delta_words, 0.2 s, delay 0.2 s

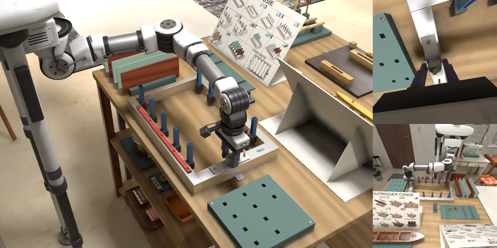R 130 924 912, 0 100 0, -50 0 87, 40. Base. Camera 992, 0 65 76, 100 0 0

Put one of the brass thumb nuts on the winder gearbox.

R right 1 up 81 away 10 ccw 2 B500500500
